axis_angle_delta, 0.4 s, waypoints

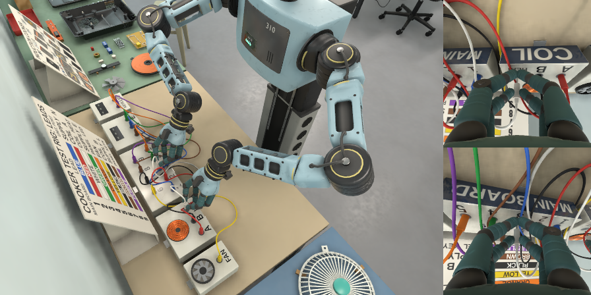R 486 9 84, 56 15 -82, -25 97 0, 0, tips 18 -4 131, 19 8 131, -19 11 132, -19 -12 132. L 483 196 83, 51 -5 -86, 4 100 -3, 0, tips 19 7 130, 19 -6 130, -19 -12 131, -19 11 131. Base. Camera 663 572 912, -36 -48 -80, -83 55 4

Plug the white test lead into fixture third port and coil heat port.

right position: 0.0 0.0 -0.2; thumb: 0.0 0.4 -0.2; index: 0.0 -0.7 -0.3; middle: 0.0 -0.8 -0.3; ring: 0.0 0.8 -0.3
left position: -0.1 0.0 -0.3; thumb: 0.0 -0.2 -0.1; index: 0.0 0.4 -0.2; middle: 0.0 0.8 -0.3; ring: 0.0 -0.8 -0.3
base: 0.0 0.0 0.0
